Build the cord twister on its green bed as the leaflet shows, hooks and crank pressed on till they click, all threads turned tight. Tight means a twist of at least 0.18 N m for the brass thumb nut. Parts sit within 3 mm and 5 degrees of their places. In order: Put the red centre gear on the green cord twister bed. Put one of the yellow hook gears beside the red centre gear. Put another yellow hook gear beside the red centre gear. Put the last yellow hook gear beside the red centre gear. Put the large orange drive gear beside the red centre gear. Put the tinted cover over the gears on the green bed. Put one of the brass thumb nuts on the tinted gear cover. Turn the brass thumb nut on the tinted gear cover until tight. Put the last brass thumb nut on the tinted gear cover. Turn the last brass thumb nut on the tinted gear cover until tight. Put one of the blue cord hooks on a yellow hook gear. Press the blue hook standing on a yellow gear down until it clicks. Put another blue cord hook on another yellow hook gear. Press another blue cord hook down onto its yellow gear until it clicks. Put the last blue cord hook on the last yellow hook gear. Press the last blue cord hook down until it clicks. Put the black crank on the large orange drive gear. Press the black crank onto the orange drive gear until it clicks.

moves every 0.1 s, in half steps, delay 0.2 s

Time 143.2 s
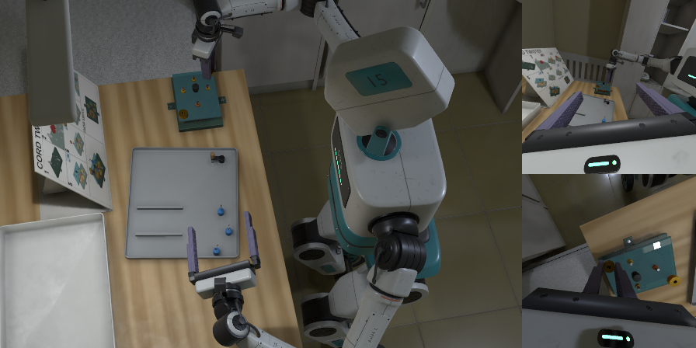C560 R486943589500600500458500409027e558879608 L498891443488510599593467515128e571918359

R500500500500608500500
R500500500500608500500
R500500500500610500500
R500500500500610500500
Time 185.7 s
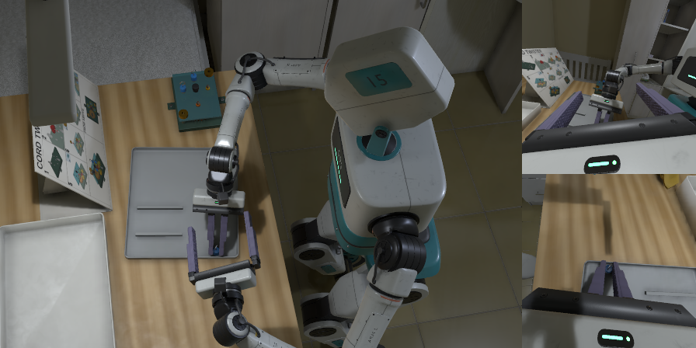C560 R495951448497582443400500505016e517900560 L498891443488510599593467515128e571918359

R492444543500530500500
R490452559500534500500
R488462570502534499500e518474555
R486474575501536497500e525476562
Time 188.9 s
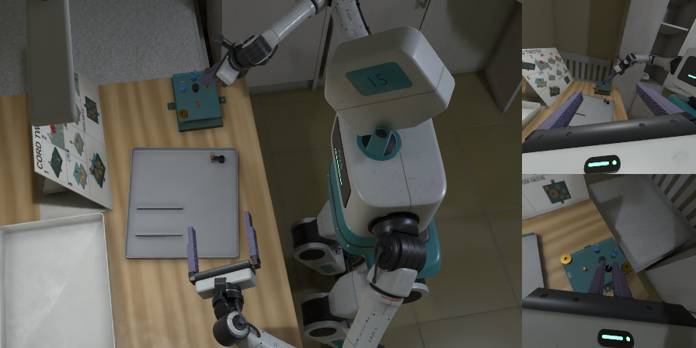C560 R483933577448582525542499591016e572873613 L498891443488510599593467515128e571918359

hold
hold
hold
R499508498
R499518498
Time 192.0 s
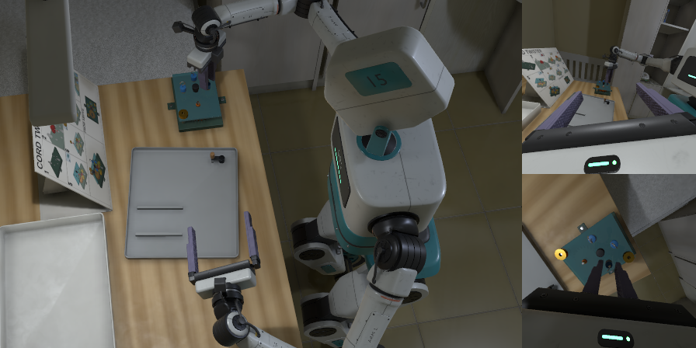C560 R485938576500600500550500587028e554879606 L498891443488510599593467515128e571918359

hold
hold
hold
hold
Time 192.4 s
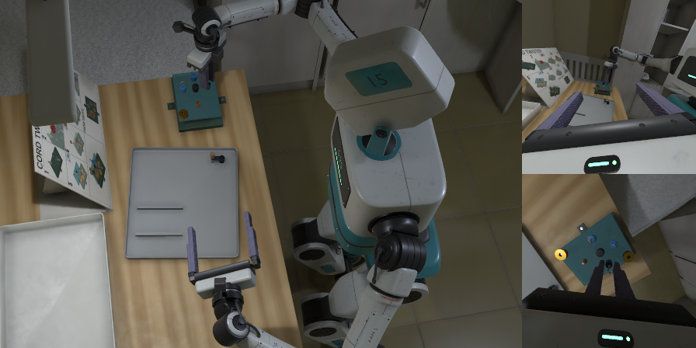C560 R485938576500600500551500586011e554879606 L498891443488510599593467515128e571918359

hold
R500504500
R500510500
R500510500
hold
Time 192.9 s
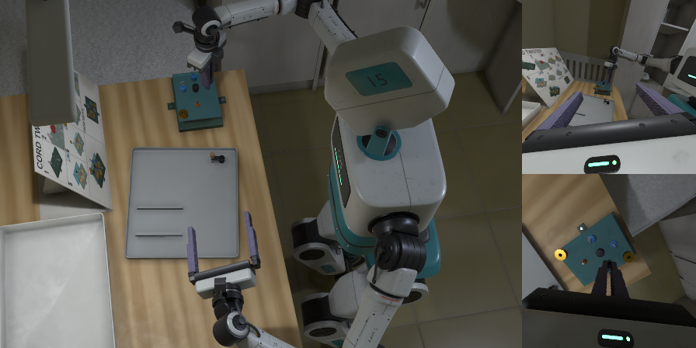C560 R485938576500600500551500586008e554879606 L498891443488510599593467515128e571918359

hold
R500514500
R500522500
R501528502
R501536502
R500542500
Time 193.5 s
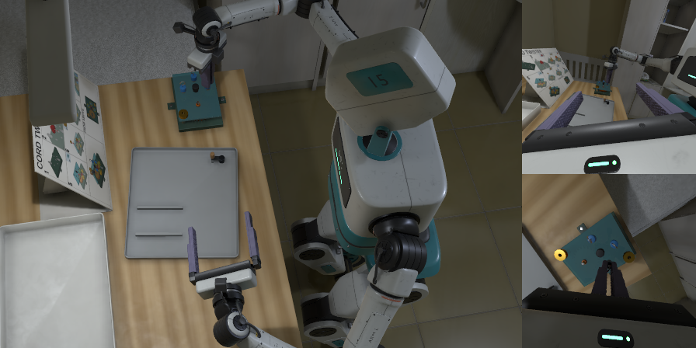C560 R485938576499600500551501586008e554879607 L498891442488510599593467515128e571918359

R500546500
hold
hold
R500536500
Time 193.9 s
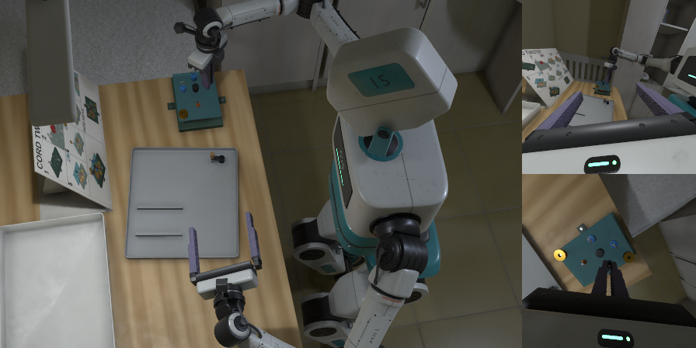C560 R485939576498600500551501586008e554879607 L498891442488510599593467515128e571918359

R500526500
R500516500
R500506500
hold
R500504500
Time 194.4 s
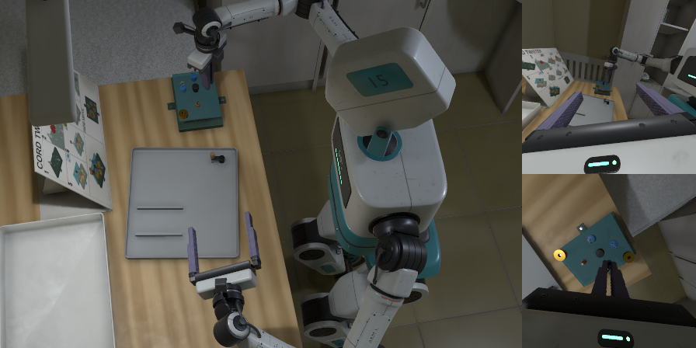C560 R485939576500600500551500586008e554879606 L498891442488510599593467515128e571918359

hold
hold
R500486500
R501468497500498500500
R504460481502494503500
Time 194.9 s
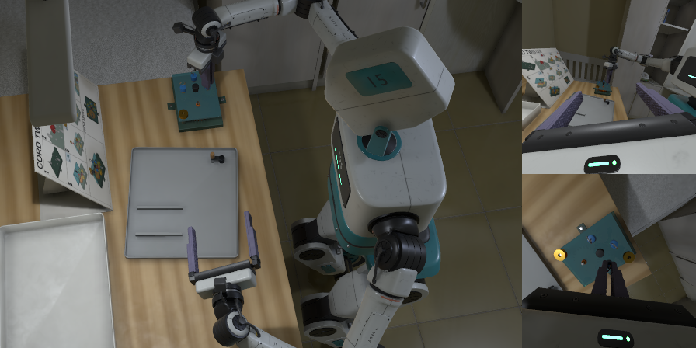C560 R485939576500600500551500586008e554879607 L498891443488510599593467515128e571918359

R510464460503490505526
R516472435504482507500
R520484413504476510500
R525494406504476510500
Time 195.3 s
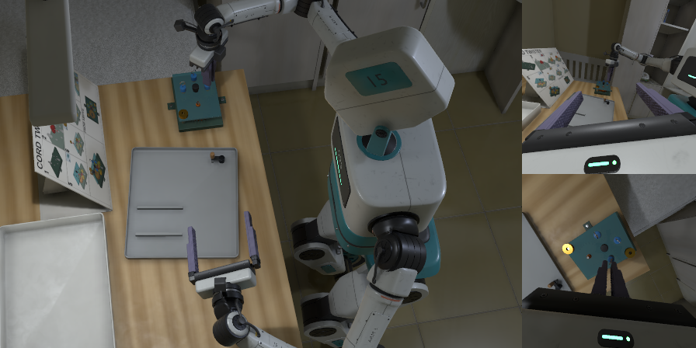C560 R486931572498600501547500588008e553878606 L498891443488510599593467515128e571918359

R526498403504476510500e471502485
R526500403502474511500
R524504404500474512500
R524510404500474512500
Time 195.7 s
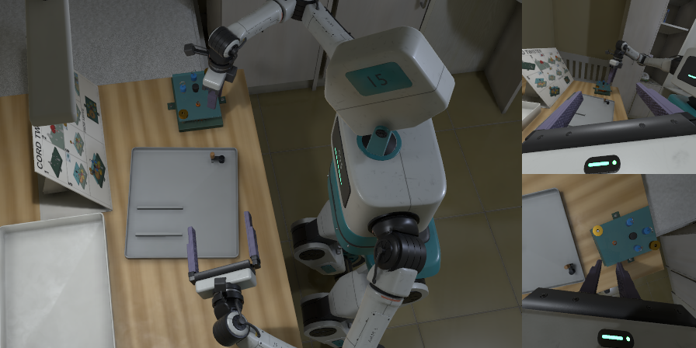C560 R491929552489599504530499595034e548879604 L498891443488510599593467515128e571918359

R524516404502474511500
R521530418501476509500
R517540434499480510500
R508540461498486508500
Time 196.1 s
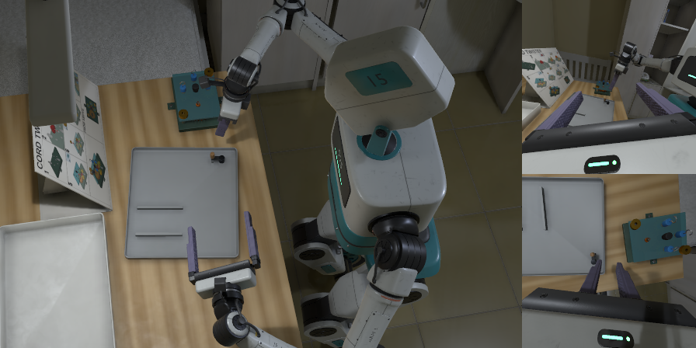C560 R497930531480598503510499600034e538882597 L498891443488510599593467515128e571918359

R504534483498490504500
R500518496
R500506500
hold
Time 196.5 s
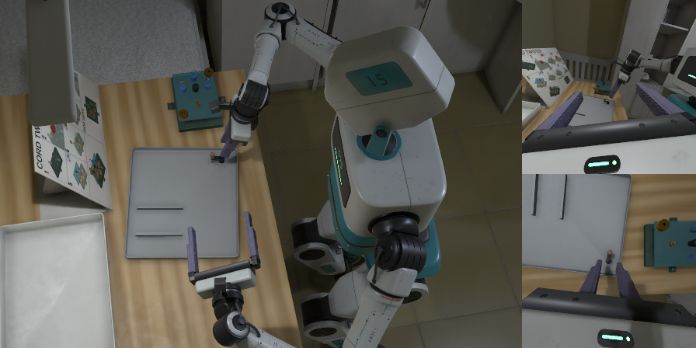C560 R499939521474597500498500600034e535887593 L498891443488510599593467515128e571918359

hold
R491518501
R484536501
R487546501500498500500
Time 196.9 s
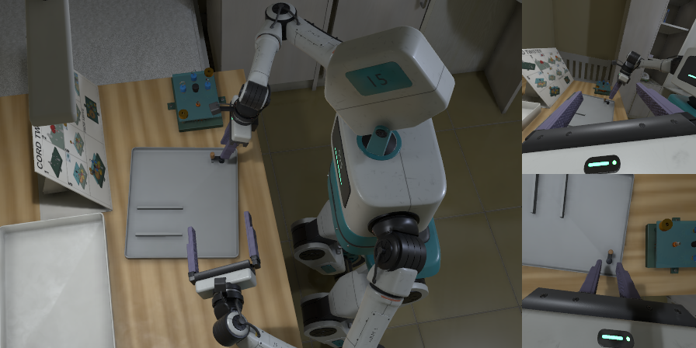C560 R499940521474596499498500600034e535887593 L498891443488510599593467515128e571918359

R489548502e506512501
R496538500e503506501
R497524499
R500512500
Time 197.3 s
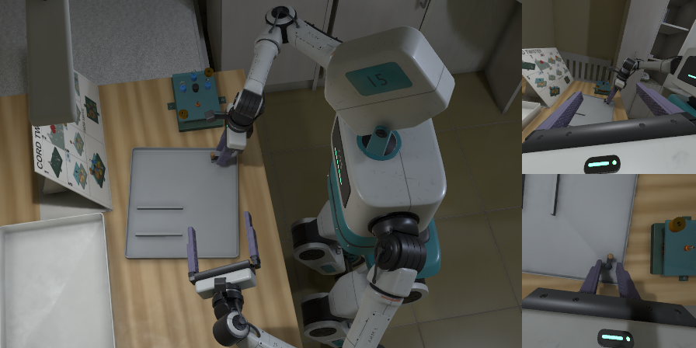C560 R496950521474597499497500600034e536890593 L498891443488510599593467515128e571918359

hold
hold
R500500500500500500466
hold
hold
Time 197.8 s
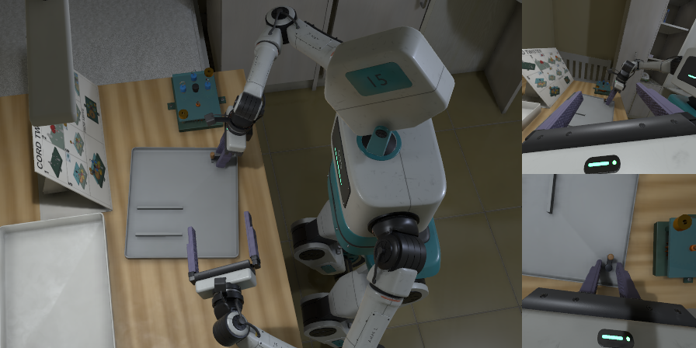C560 R496952521474597499497500600034e536891593 L498891443488510599593467515128e571918359

hold
hold
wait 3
R500480500
R498460501500498500500
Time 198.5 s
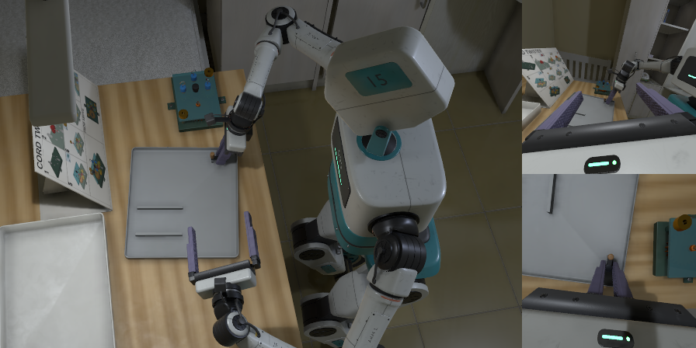C560 R496952521474597499497500600017e536891593 L498891443488510599593467515128e571918359

R498454504500488500500
R497458507500476500500
R493464512500468500500
R493470514500466500500
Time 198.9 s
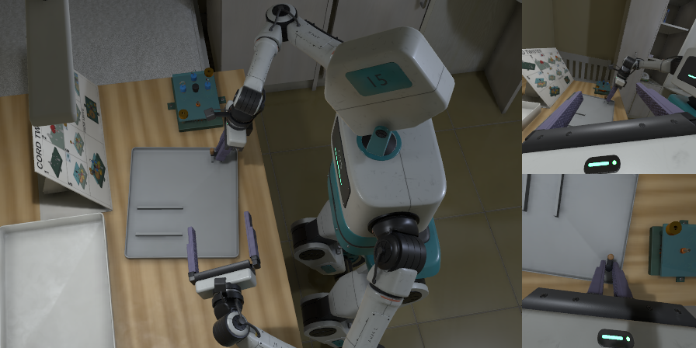C560 R496945521474597498493500600017e536888594 L498891443488510599593467515128e571918359

R492476517500464500500
R490478521500464500500
R488482522500464500500
R487484525500464500500
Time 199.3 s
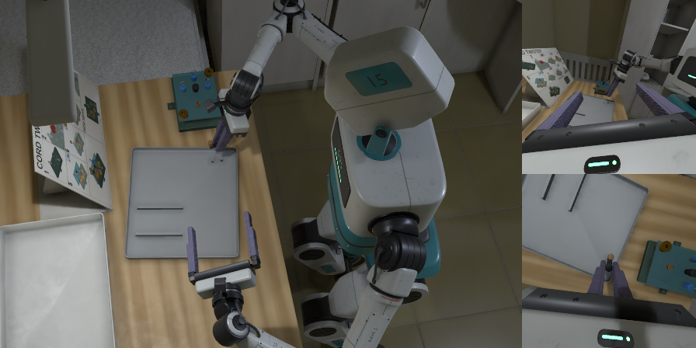C560 R494938525475597491467500594017e541884598 L498891443488510599593467515128e571918359

R487488527500466500500
R487490527500466500500
R487492527501464502500
R488494529501464502500
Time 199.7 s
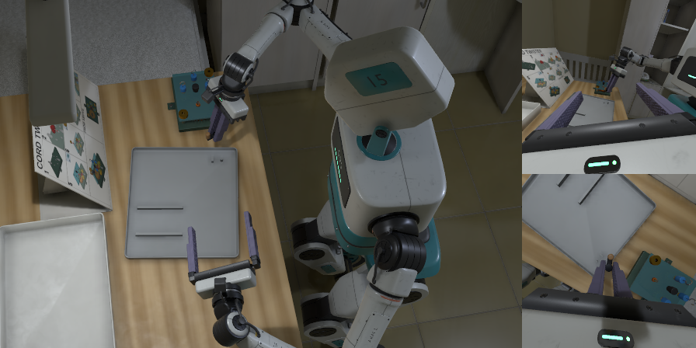C560 R491935530479597485443500582017e546881602 L498891443488510599593467515128e571918359

R488498529500464500500
R488500529500464500500
R488500529500464500500
R488498529500464500500
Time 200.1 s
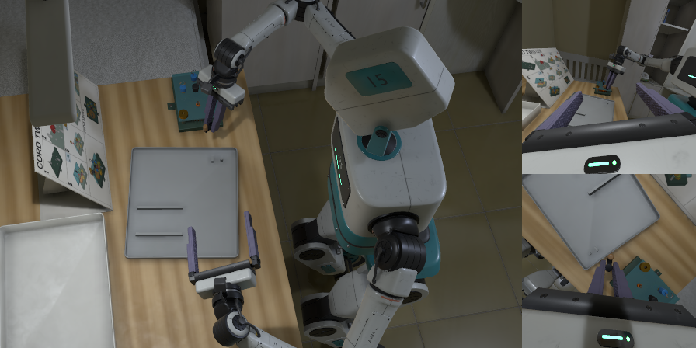C560 R489933536483596479423500563017e550880605 L498891443488510599593467515128e571918359

R488500529503464501500
R488500529503464501500
R488500529500464500500
R489500531500464500500
